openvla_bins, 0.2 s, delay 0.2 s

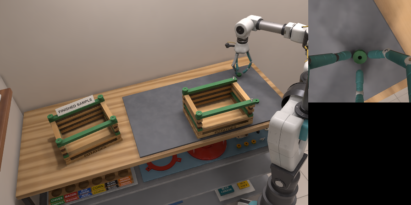R 515 -191 1779, 11 74 66, 77 -49 42, 37, tips 0 -24 199, 22 12 199, -22 13 199. Base. Camera 1144, -11 -74 -66

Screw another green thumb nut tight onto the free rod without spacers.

129 131 131 128 128 128 53 128 128 128 128 128 128 128 128 128 128 128 128
